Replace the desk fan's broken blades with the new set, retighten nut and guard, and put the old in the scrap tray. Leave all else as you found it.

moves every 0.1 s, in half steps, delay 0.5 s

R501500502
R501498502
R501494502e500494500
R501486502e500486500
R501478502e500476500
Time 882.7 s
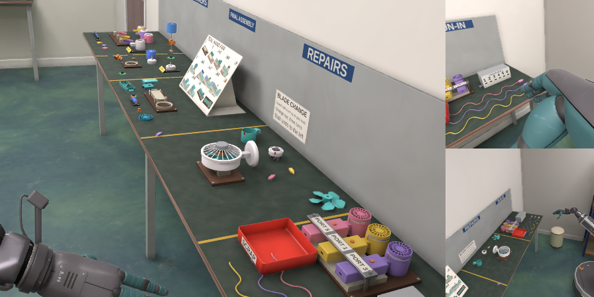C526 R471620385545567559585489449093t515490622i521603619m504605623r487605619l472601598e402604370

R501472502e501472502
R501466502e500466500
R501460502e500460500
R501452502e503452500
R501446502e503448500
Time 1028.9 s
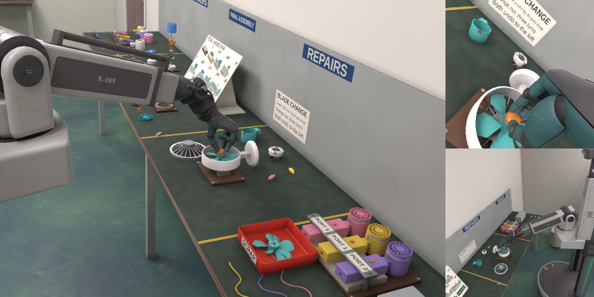C526 R509650569501600501591499541010t515534621i524559622m506560622r492528564l483531556e469593535

R502506499498570501500
R502506499498572501500
R502506499498570501500
R502506499498570501500
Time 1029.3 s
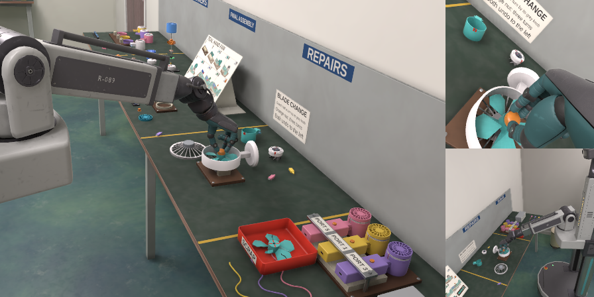C526 R509650569500600501595499532012t515533621i523560622m506561623r492530569l483531561e468593538

R503506500498570501500
R503506500498570501500
R502506499497570503500t504504499
R502506499498570504500
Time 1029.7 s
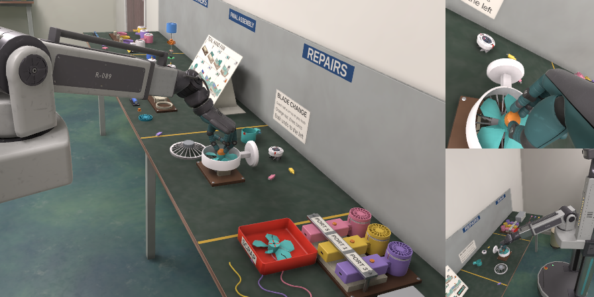C526 R509650569500600501598500482012t514533621i523560622m506561623r492530571l483531563e467593550

R502506499500570503500
R503506500500570503500
R501506502500570503500
R500508500500570503500t505504499
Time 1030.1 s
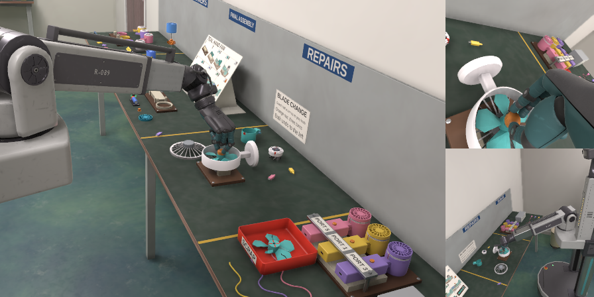C526 R509650569501600501576500435012t513533621i523559622m506561622r492530571l483531563e472594563

R502508499498570504500
R500506500498570504500
R500506500500564503500
R501506502501538504500
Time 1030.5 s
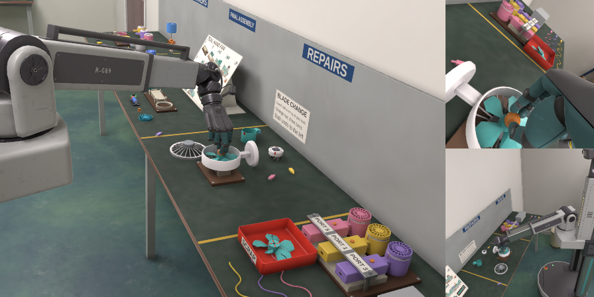C526 R509650568501600501534500406012t513533621i523559622m506561622r492530571l483531563e482594573

hold
R500506500
R500506500501500502500
hold
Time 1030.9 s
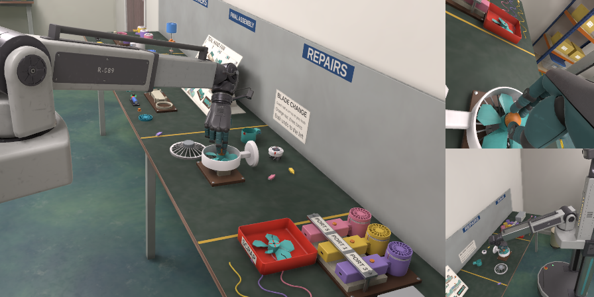C526 R509650568501600500482500402013t514532621i523559622m506561622r492530571l483531563e495595577

Rt502503499m500498499
Rt501501500m500499500r500500499
R500504500t500499500i500501500m500501500r500500501l500500499
R501502502500492503500r499500500l499500500
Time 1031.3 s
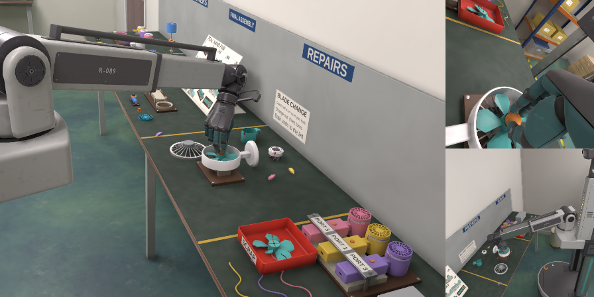C526 R509650568501600500466500406013t515532621i523559622m506562623r492530571l483531563e499595577

R500504503500482503500t500499500i500502500m500501500r500500499l500500501
R498504501500460503500t500499500i500502500m500502500r500500499l500500501
R500504500501440502500t500496500i500504501m500504500l501500500
R500506500501426502500t500493500i500510500m500507500r500500502l500501502
R498506501498416501500t500492501i500511500r500501503
R498504501498412501500t500495501i500507500m500503500r500500504l500502504
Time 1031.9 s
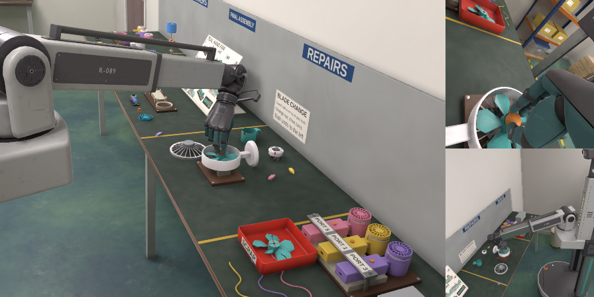C526 R509649568501600500468500405015t515531621i523559622m506563623r492530572l482531563e499595577

R500502500500420500500t500499500i500502499r500501503l500501502
R500500500500450500500t500502500r500500503l500501505
hold
Rr499500502
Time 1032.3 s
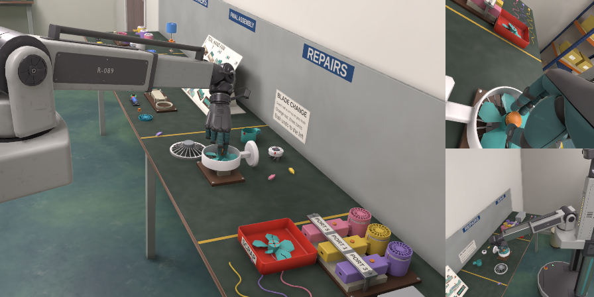C526 R509650568500600500507500400023t515528621i523564623m506567623r492530572l482531564e489595576

hold
hold
hold
R502502499
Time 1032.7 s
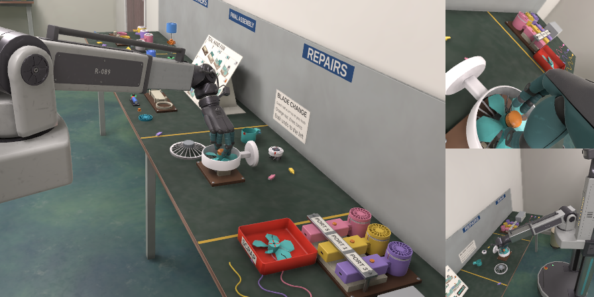C526 R509651568501600500557499418031t515524622i523570623m506570623r492531576l482532567e476595569

R502504499
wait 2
Ri500502500
Rt500503500i500499500m500497500
Rt500504500i500498500m500496500
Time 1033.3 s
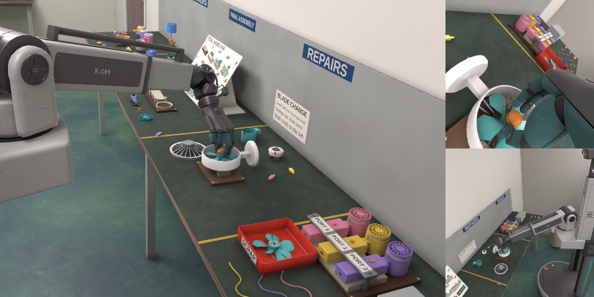C526 R509651569501600500558499418030t515525622i523570623m506570623r491531578l481532570e476595569

Rm500496500
Rt499504500i500498500m500496500
Ri500497500m500496500
Rt500501500m500496500
Rt500498500i500497500m500498500
Ri500497500m500501500
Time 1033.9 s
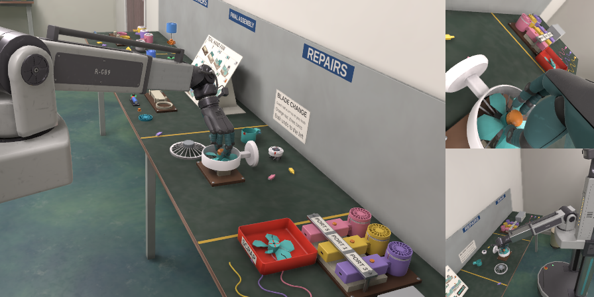C526 R509651569500600500558499418025t516528622i523569623m506567623r491531578l481532570e476596569

Rt500499500
Ri500497500
Ri500497500
Ri500497500
Rt500505499i500499500m500497499
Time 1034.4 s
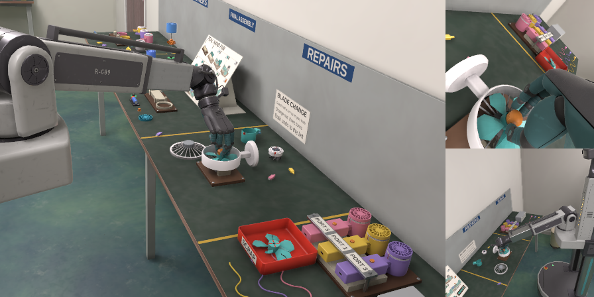C526 R509651569500600500558499418021t515529622i523566623m506563623r491531578l481532570e476596569

Rt501514496i499495499m499493498r501499497l501499498
Rt502521492i499491497m499490496r501499496l502499496
Rt501515495i499493498m500493497
R502500499501510502500t501515495i499492498m500492497r500499496l502500496
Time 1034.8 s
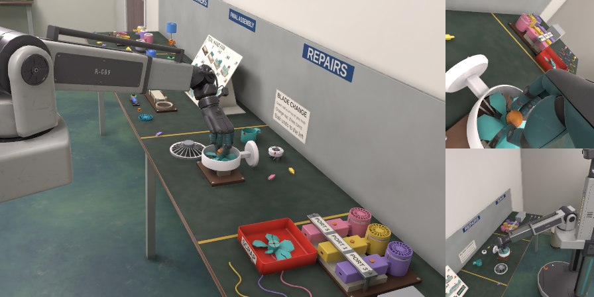C526 R509651569500600500558499418021t515528622i523563623m507565623r491531578l481532570e476596569

R502498499501526502500r500499496l502500496
R503498500500530500500t502516495r500499496
R502500499500524500500m499491497r500499496l501499496
R502500499500514500500t504517494i499492498r500499496l500499496
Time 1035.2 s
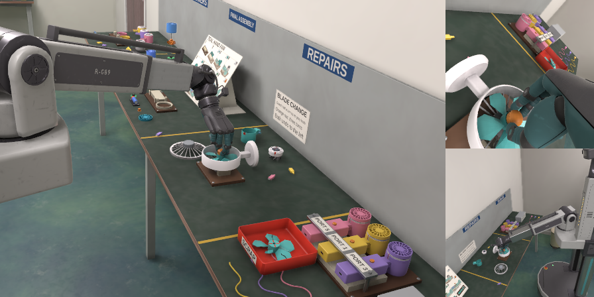C526 R509651569500600500558499418016t515531621i523562623m506562622r492530576l482532568e476596569

Rt505519493i498491498m499489496r500499496
Rt506521492i498490497m500488495r500499496l500500497
Rr500500496
Rl500501498
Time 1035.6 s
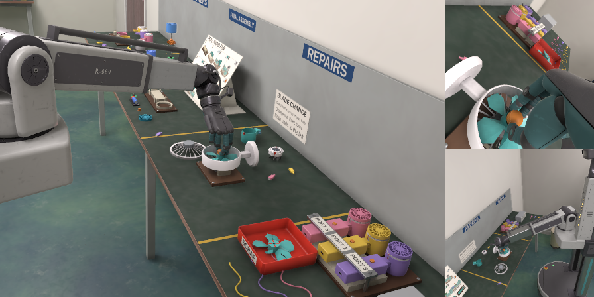C526 R509651569500600500545500411016t514531621i524561623m506563623r492529572l484531563e479596572

R500500500500510500500t506522492r500500497
R500500500500524500500
R502500499500532500500
R502500499501532502500t506521492r500501498
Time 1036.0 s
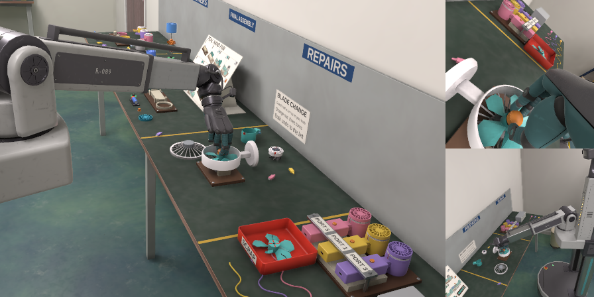C526 R509651569500600500540500408015t513531621i524561623m506562623r492528568l483531558e481596573

R502500499501534502500
R502500499500534500500
R502500499500534500500t508521491
R502500499500534500500
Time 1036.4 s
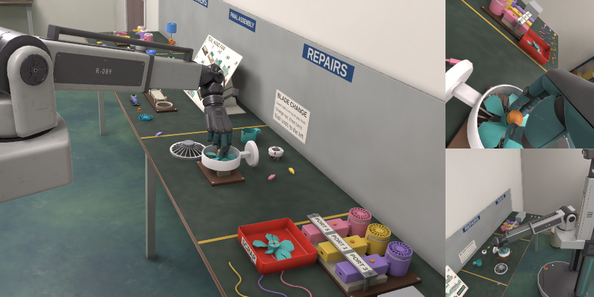C526 R509651569501600500529500404015t513531622i524561622m507563623r492528565l483531557e482596574

R500500500500534500500
R502500499501534502500
R502500499501532502500
R502500499500532500500t510521492i497490497m499487494
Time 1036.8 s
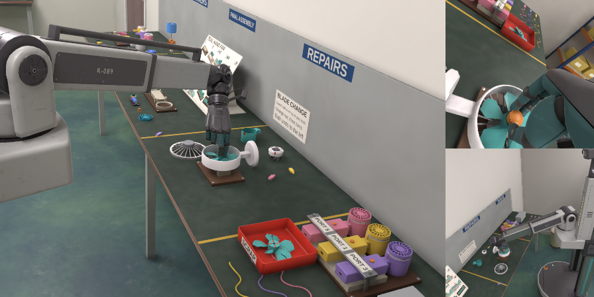C526 R509651569501600500505500400015t513531622i524561622m507563623r492529564l483531556e488596576

R500500500498524501500
R500500500501512502500
R502498499501504502500
R502500499500500500500
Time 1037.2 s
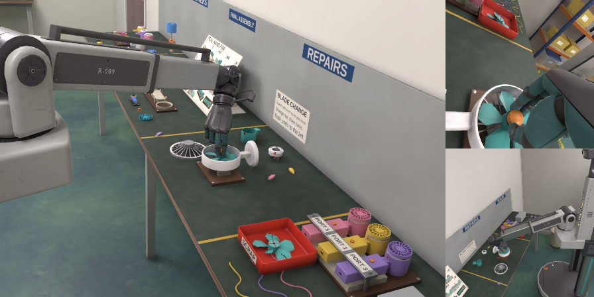C526 R509651569500600500480500402015t512532621i524561622m507563623r492529564l483531556e495596577

Rt511522491
hold
hold
hold
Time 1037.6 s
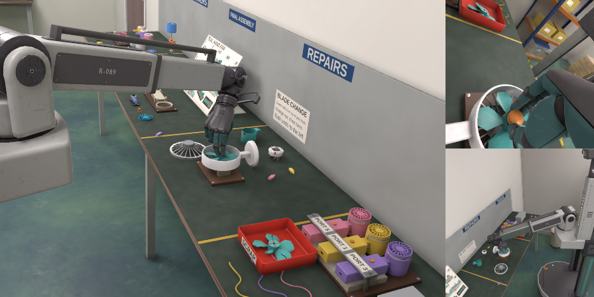C526 R509651569500600500467500406015t513531621i523561622m507562623r492529564l483531556e499597577

R500496500t509518494i499492498m499490496
R500490500t503507498i499497499m499496498
R502482499t499500500i499500500m500501500r500499500
R500470500500496500500t499499500i499500500r500499500
R498458504500478500500i500500499r500500499
R493456511500458500500t500496500i501505500m500504500r500501504l500500502
R485466523500442500500t500493500i501509500m500507500r499501506l500499506
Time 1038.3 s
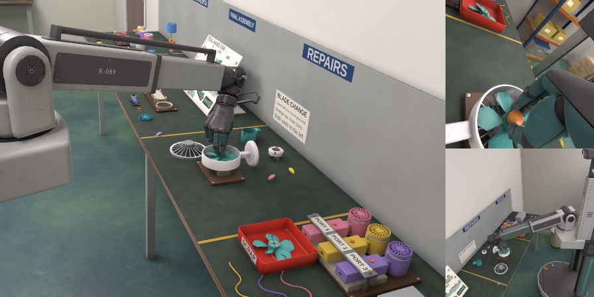C526 R509651569500600500467500405015t514531622i523561622m507562623r492529564l483531556e499596577

R476476534500432500500t501491500i500512501m499510500r499500506l499500510
R472488538500428500500t501490500i500513500m499511500r499502508l499500505
R473496536500428500500t501490500i500512500m500511500l500501508
R475500535500428500500i500507500r500502505l500501506
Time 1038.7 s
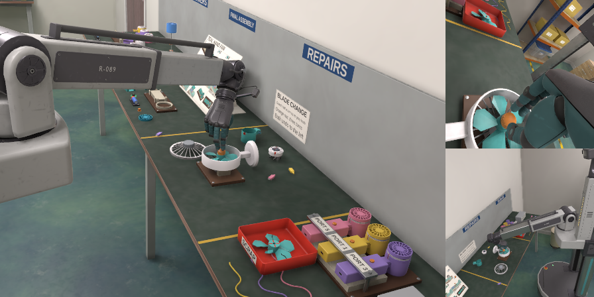C526 R508645569500600500474500403017t514531622i523561622m507563623r493528564l483531556e497591578

R475500535500428500500m500504500r500501503
R475500532500428500500r500501502
R476498531500428500500l500501502
R476498531501430502500
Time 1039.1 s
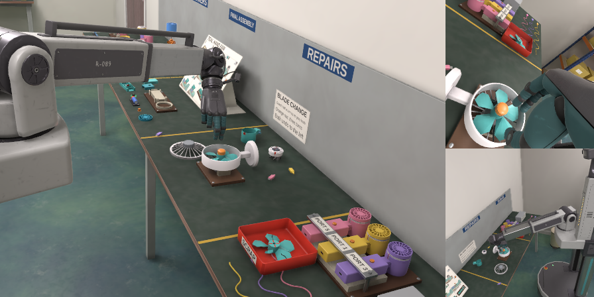C526 R503640575500600500522500402036t515522622i524574623m506573623r492529572l482531564e481586581

R476500531503430500500
R478500532503428500500
R478500532501428502500
R476500531501428502500
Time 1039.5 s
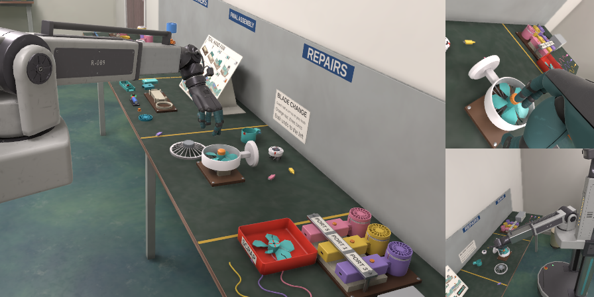C526 R498640583500600499570499428050t515515622i524581623m506580623r492531578l482532569e465586579

R475502532503428500500
R476504534503428500500
R476506534501428502500
R478516530503430503500
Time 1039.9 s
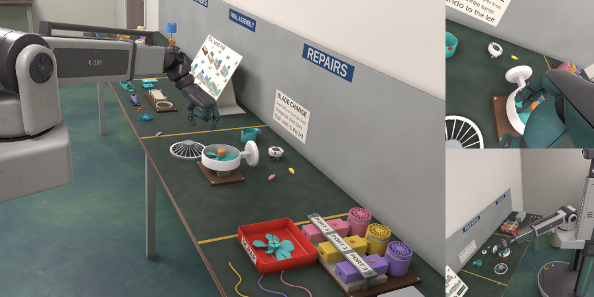C526 R492640590500600499597500475051t515515622i524581623m506580623r492532578l482532570e454585572

R481526527503430503500
R489540518503428503500
R497550508501432502500
R503548503501454502500
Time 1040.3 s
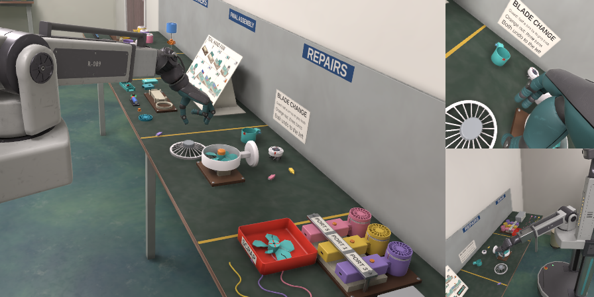C526 R486640598501600499596499529051t515515622i524581623m506581623r492532578l482532570e451585564

R504542499503478503500
R504524499
R503508497
hold
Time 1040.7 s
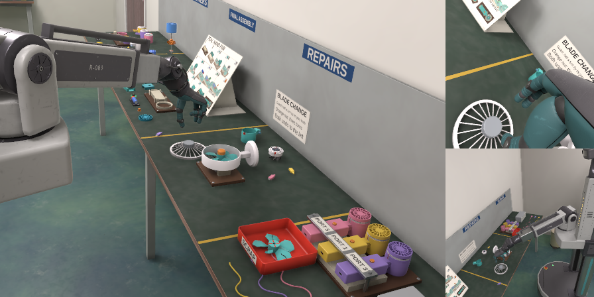C526 R482646604501600499567501575051t515515622i524581623m506581623r492532578l482532570e455590559

hold
R503512500
R501524502
R500532500
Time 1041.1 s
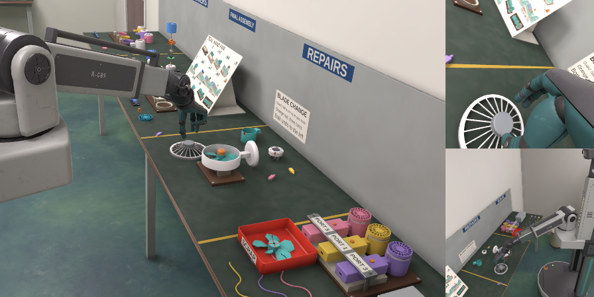C526 R482654604500600500548500588051t515515622i524581623m506581623r492532578l482532570e460597557

R500532500
R502526499
R502518499
hold
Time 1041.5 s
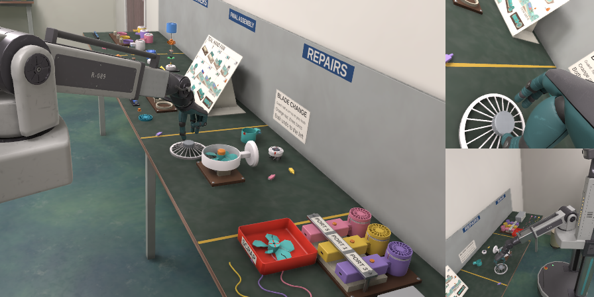C526 R482656604500600500548500588051t515515622i524581623m506581623r492532578l482532570e460598557

hold
hold
hold
Rt500501500i500497500m500499500
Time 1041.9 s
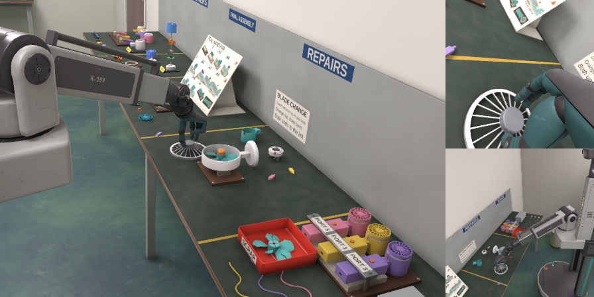C526 R481662604500600500548500588051t515515622i524581623m506581623r492532578l482532570e460603558

Rt500504500i500494500m500495500
hold
Ri500495500m500495500
Ri500496500m500495500
Rt500501500i500496500m500495500
Rt500502500i500496500m500495500
Rt500504500i500496500m500495500
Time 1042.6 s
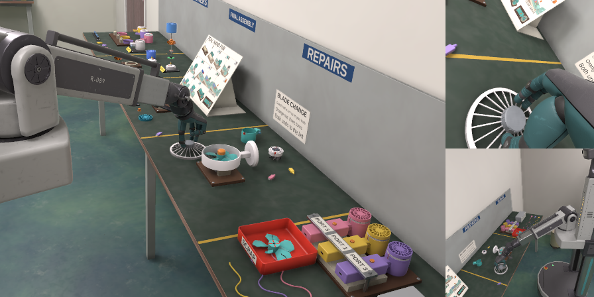C526 R481662604500600500548500588048t515516622i524578623m506579623r492532578l482532570e460604558

Ri500496500m500495500
Rt499500500i500496500m500501500
Rt500508499i500497500m500497499r500499499
Rt502524493i499491498m500489496r500499496l501499497
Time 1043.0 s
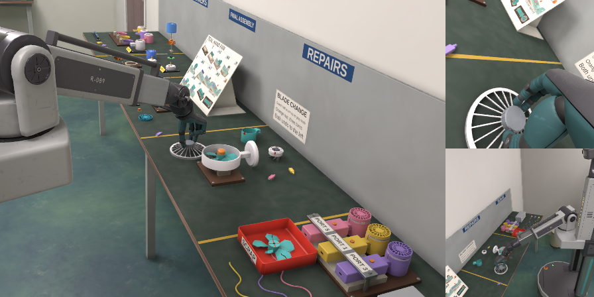C526 R481662604500600500548500588038t515519622i524572623m506572623r492532578l482532570e460604558

Rt504536486i498484495m499482493l502499496
Rt503528490i498487496m499486494r500499496
Rt503528490i498485496m499484494r500499496l502500496
R503490500r500499496l501499496
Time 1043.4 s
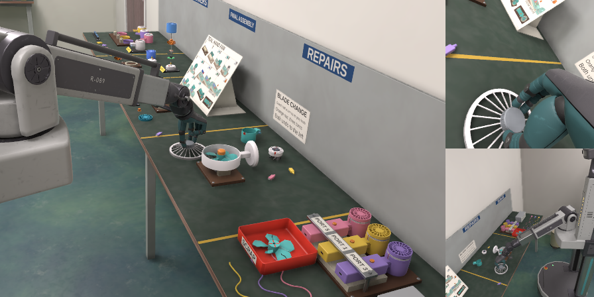C526 R481662604500600500548500588035t515519622i524569623m506570623r492532578l482532570e460604558

R503476500500498500500t503528490r500499496l501499496
R502458499500494500500t503529489i498484496m500484494r500499496l501499496
R502440499500488500500t503530489m500484494r500499496l501500496
R503430500500470500500t503531488r500499496
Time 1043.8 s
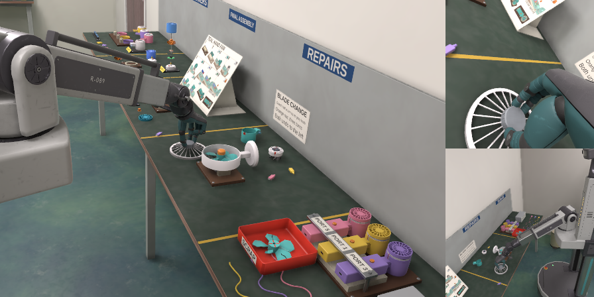C526 R481662604500600500548500588031t515523621i524569623m506569623r492531575l483531566e460604558

R504426499500452500500t503532488i497484496m500483494r500499496l500500498
R507430496498444501500t504536485i497482495m499481493r500500496l500500498
R512436490500444503500t505539482i497480494m499480491r500500496
R520450477500444503500m499480491l500501499
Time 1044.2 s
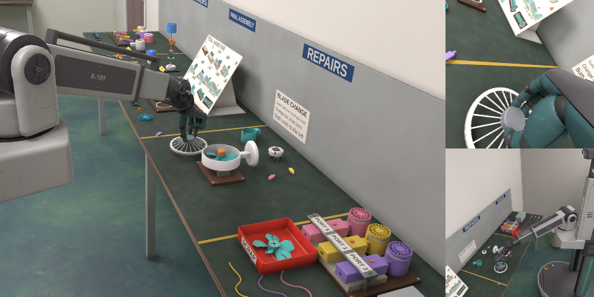C526 R481656604500600500545500589030t515523622i524568622m506568622r492529570l484530561e460600558

R529464467501444502500t504534484i497481495m500481492r500500497
R534480460501444502500t502512495i498488497m500493499
R536494456498444501500t497483510i501511503m501513508r499503513l499502514
R525500471498464501500t498486508i502508502m501511507
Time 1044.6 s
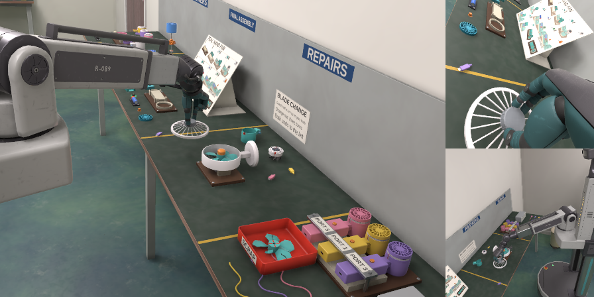C526 R482640604500600499512501599030t515522622i524567623m506567623r492529566l483530558e467587556

R512500490t498491507i501504501m501506505
Rt499501502i501498500
R502500499500500500500m500496501
Rt500505500i500498500m500496500
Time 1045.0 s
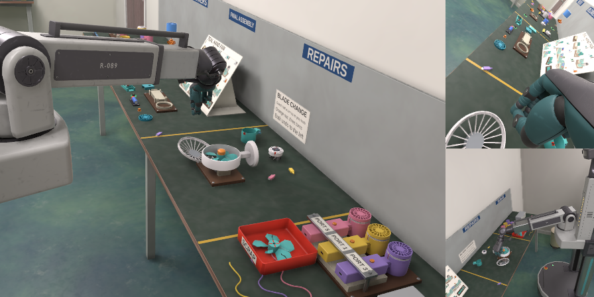C526 R487633596501600500471500596000t517549614i522556621m505548616r492529564l483531557e481580552

Rt500504500i500497499m500495500
Ri500495499
hold
Ri500501501
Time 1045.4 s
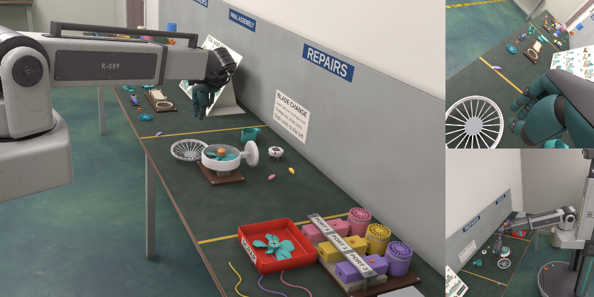C526 R490633594500600500460500592005t515539622i524561623m506556623r491532578l482532570e488580552

Ri499500500
Ri500497499
Rt501508497i499496499m499495498
Rt503522489i498490497m499488494r500499496l501499498
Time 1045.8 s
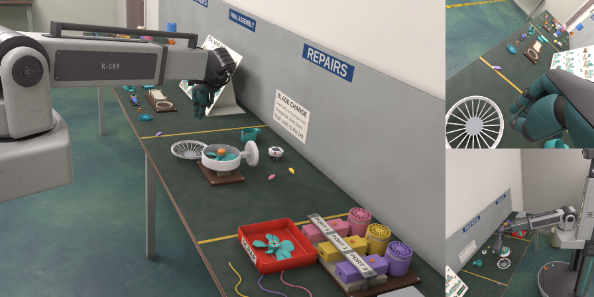C526 R489633594500600500460500592000t515543622i524557622m506552623r491532578l482533570e488580551

Rt503526486i497489496m498486492l502499496
R501500502t501516492i499493498m498491495r500499496
R500500506501504502500t500506497i500498499m497497498r500499496l502500496
R496498511504512502500t500502499i501501500m498500500r500499496l501499496
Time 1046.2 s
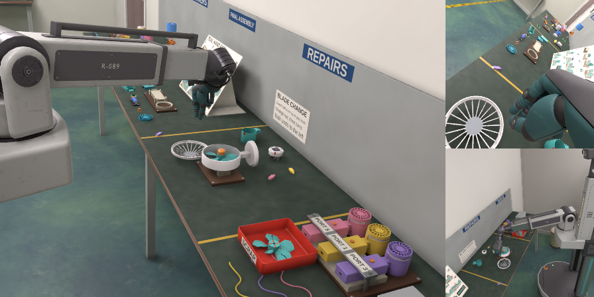C526 R489633594500600500460500592000t515543622i524555621m506552623r491532578l482533570e488580551

R493498519508520503500t500501499r500499496l501499496
R489496528512528505500r500499496l500500497
R486494536516534507500r500499496l500500499
R485490541522542510500t500503499r500500497l500500501
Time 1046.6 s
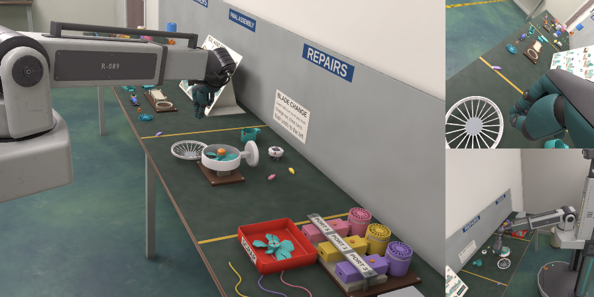C526 R489633594500600500461500592000t516546621i523553621m506550622r491531575l483531566e488580552

R485486544526552515500r500500499
R484478543530558519500m500498499l501500502
R486468539535562523500i499499500
R489460533542566527500
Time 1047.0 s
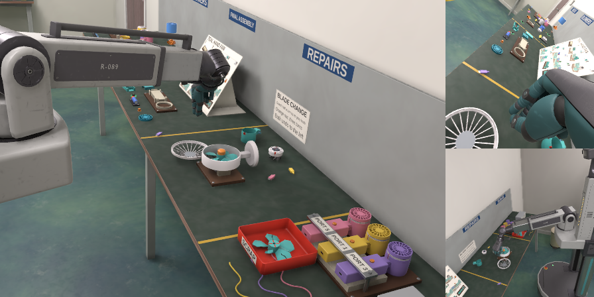C526 R487633600498600507477492597000t516544621i524555621m505551623r492530571l483531561e484581551

R494452524549570532500l500501502
R498444510553572534500r500500499
R502444496553568531500t500504499m501498499
R506450492548562516500
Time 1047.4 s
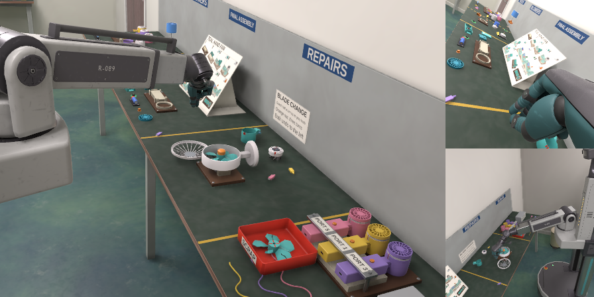C526 R483629610492595529518473595000t516545621i524555621m505551623r492529570l483530562e473584550

R505464496534556494500
R497476505515548471500
R491484508500544460500t499503498m499498499
R483490502490544458500
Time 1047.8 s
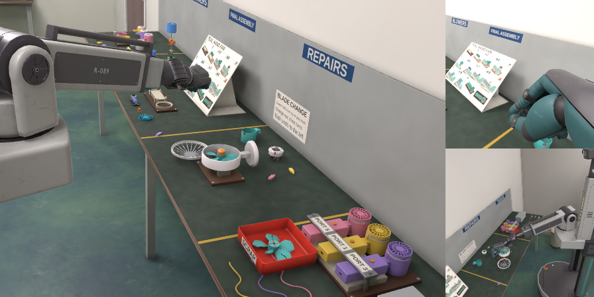C526 R482617615495577564568456559000t516544621i523555621m505551623r492530570l483531563e458587545

R472494489486546459500
R465498477482546463500
R458500470480544470500t500503499
R453502464479544476500
